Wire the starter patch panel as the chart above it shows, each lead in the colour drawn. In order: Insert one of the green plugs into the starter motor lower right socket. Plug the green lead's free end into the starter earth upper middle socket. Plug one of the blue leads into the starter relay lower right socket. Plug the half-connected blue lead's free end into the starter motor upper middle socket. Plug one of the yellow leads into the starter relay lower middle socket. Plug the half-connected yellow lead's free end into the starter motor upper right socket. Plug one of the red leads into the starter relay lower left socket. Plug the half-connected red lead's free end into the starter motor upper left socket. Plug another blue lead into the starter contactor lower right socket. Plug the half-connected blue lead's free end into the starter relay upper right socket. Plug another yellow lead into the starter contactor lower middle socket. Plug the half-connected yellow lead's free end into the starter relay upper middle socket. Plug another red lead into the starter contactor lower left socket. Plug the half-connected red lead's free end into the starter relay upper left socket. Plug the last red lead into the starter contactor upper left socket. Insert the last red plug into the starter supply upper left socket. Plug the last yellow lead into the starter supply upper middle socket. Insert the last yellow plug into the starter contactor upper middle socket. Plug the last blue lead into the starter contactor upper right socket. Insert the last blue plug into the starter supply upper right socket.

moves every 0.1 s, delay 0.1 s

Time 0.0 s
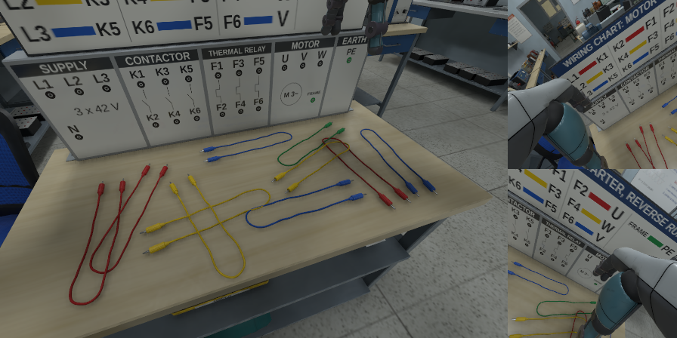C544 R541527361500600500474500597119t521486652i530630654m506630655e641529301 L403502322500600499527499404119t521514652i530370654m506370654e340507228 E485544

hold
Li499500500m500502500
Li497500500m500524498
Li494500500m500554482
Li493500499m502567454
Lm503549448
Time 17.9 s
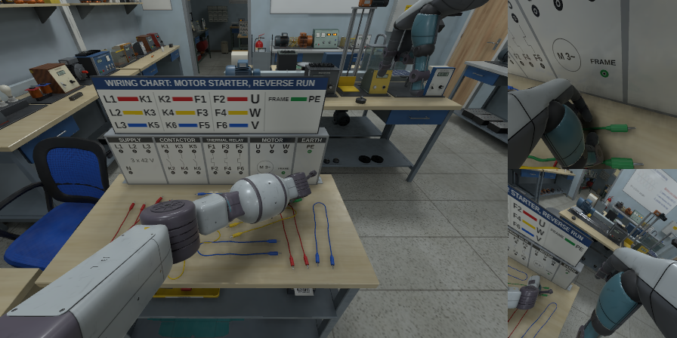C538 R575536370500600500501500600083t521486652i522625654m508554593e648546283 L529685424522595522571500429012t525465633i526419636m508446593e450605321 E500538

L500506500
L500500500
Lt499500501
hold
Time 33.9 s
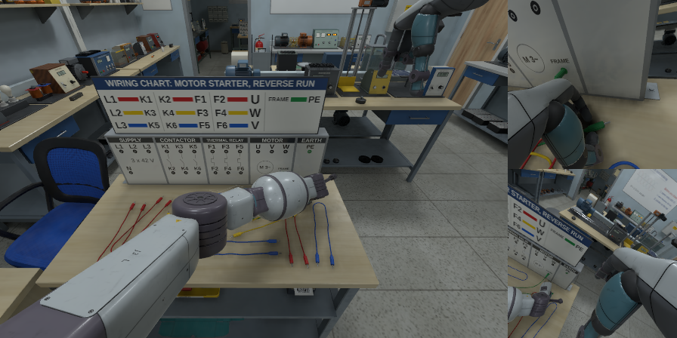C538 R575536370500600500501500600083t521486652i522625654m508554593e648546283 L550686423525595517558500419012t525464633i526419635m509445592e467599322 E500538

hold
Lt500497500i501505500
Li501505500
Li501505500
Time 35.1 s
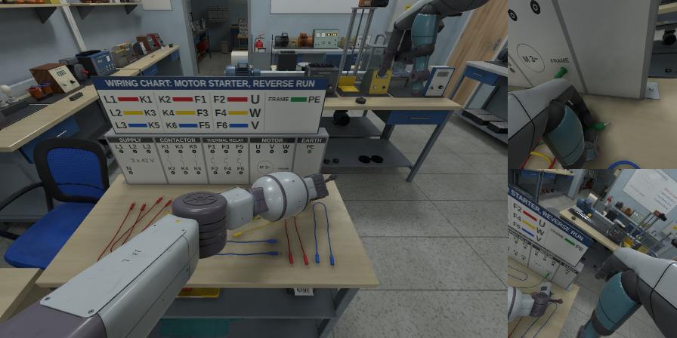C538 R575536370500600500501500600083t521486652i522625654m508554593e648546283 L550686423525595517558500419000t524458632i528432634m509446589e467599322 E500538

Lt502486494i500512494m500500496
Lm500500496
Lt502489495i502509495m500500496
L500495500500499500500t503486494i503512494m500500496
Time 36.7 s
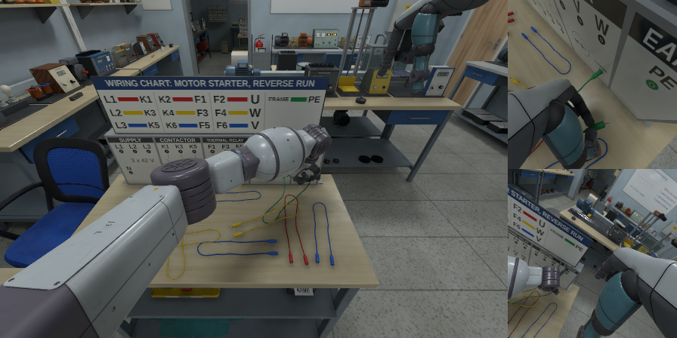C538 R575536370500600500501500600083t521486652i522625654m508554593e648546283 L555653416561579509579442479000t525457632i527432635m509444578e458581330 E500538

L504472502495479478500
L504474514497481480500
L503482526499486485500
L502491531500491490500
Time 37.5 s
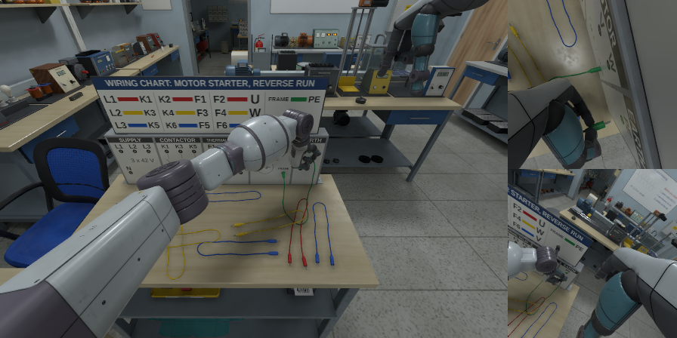C538 R575536370500600500501500600083t521486652i522625654m508554593e648546283 L558637430579552531552415510000t525457632i527432635m509444578e455583329 E500538

Lt503490496i502509495
Lt502494497i501506497m500500499
hold
Lm500501500
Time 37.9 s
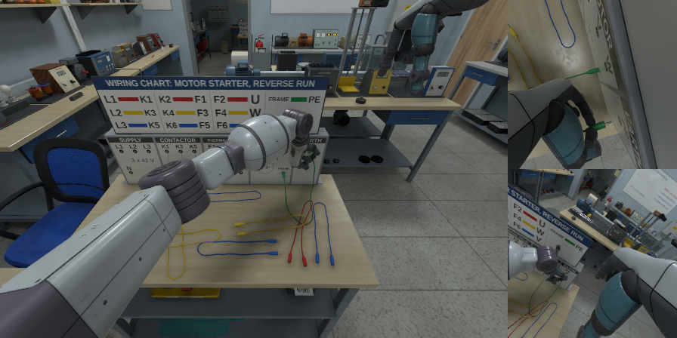C538 R575536370500600500501500600083t521486652i522625654m508554593e648546283 L558637430579552531552415510000t525457633i528432635m509444578e455583330 E500538

Lm500500501
hold
L500499501t502492497i501507496e499496502
L500499503e500492503
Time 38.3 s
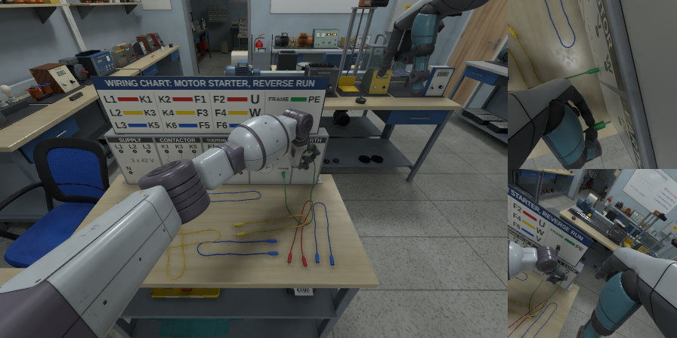C538 R575536370500600500501500600083t521486652i522625654m508554593e648546283 L558637430579552531552415510000t525457633i528432635m509444578e455583330 E500538

L500499504501501500500t502490496i501509495e501491502
L500498504502502500500e501492502
L500499504e501492502
L499501504501502501500e501493502
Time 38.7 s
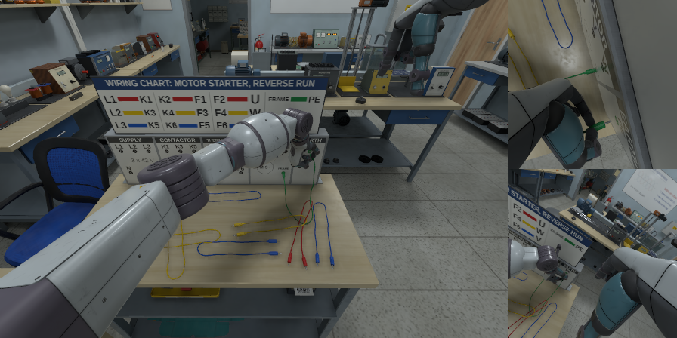C538 R575536370500600500501500600083t521486652i522625654m508554593e648546283 L558637432580552531552415507000t525457633i528432635m509444578e455580331 E500538

L500499504e501493502
L500498505501502500500e501492502
L500500504501501500500e502493501
L499500505e504493501
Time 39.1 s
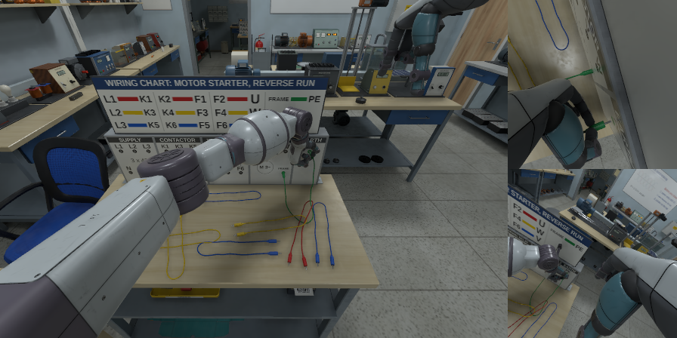C538 R575536370500600500501500600083t521486652i522625654m508554593e648546283 L558636433580552530553415505000t525457633i528432635m509444578e456576331 E500538

L500499505e505493501
L500500505e505493501
L500500504e504494501
Lt502488495i502511494
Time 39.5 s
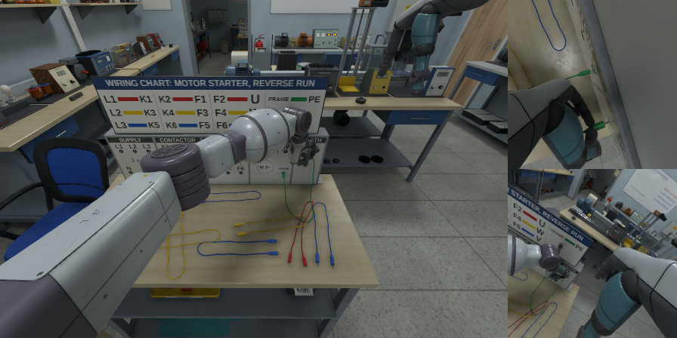C538 R575536370500600500501500600083t521486652i522625654m508554593e648546283 L558636435580552530553415505000t525457633i528432635m509444578e457574332 E500538

Lt503486494i502513493
Lt503484493i503515492
Lt504482491i504516490
L498501503t504478488i504520487
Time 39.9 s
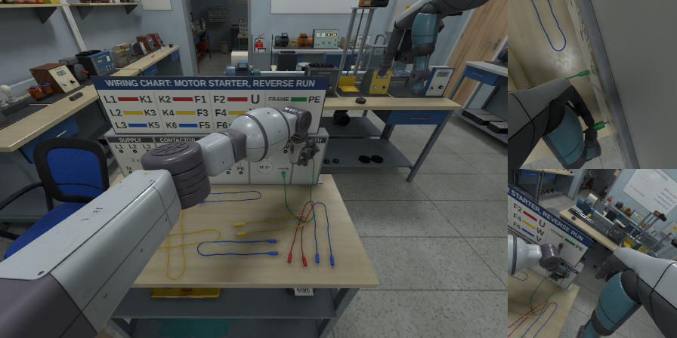C538 R575536370500600500501500600083t521486652i522625654m508554593e648546283 L558636435580552530553415505000t525457633i527431636m509444578e458573332 E500538

L497502504501499500500i505521486
L496502505t505477488i505522486
L497502506501498500500
L498501506501498500500
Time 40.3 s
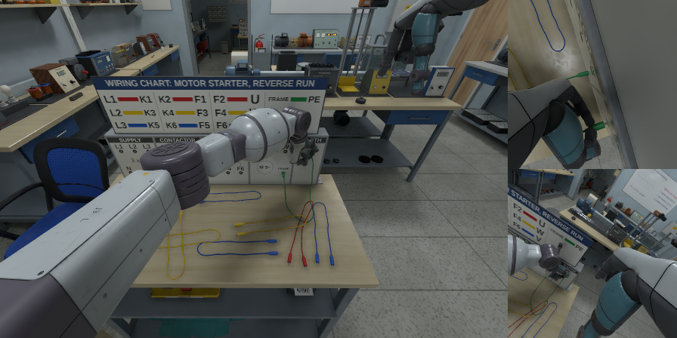C538 R575536370500600500501500600083t521486652i522625654m508554593e648546283 L557636436580551532553415504000t524456633i527432636m509444578e457574332 E500538

L498501507501498500500
L497501508502497500500
L497501509502496501500
L497501510502497501500
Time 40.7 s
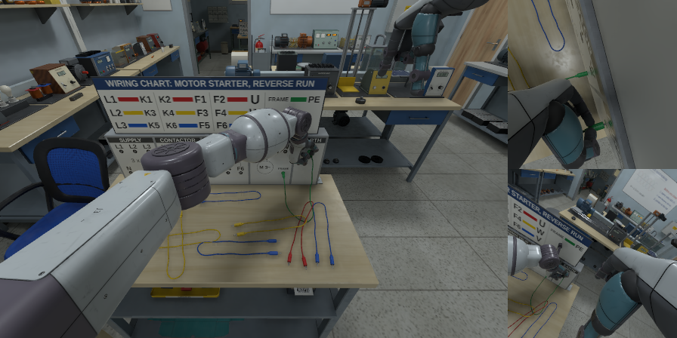C538 R575536370500600500501500600083t521486652i522625654m508554593e648546284 L557636438579550536553415504000t523456633i527431637m509444578e457574333 E500538

L497501512501498500500t504478488i505522485
L497501511
L496501512
L497501513
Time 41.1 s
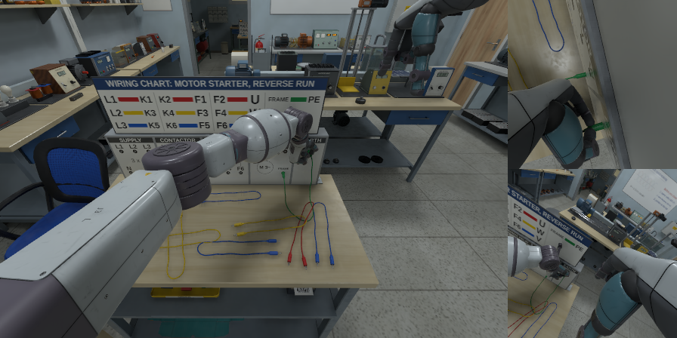C538 R575536370500600500501500600083t521486652i522625654m508554593e648546284 L557636439578550538553415504000t522456633i527431637m509444578e459574333 E500538

L497501514
L496501514
L499503502500500500500
hold
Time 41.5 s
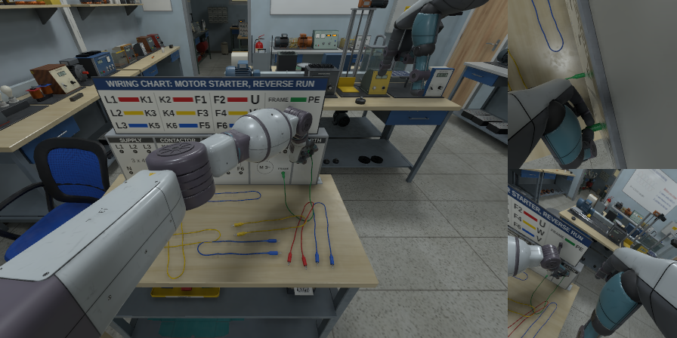C538 R575535370500600500501500600083t521486652i522625654m508554593e648546284 L557636441578550538553415504000t519455632i527431637m509444578e459574333 E500538

hold
L498502503
hold
hold
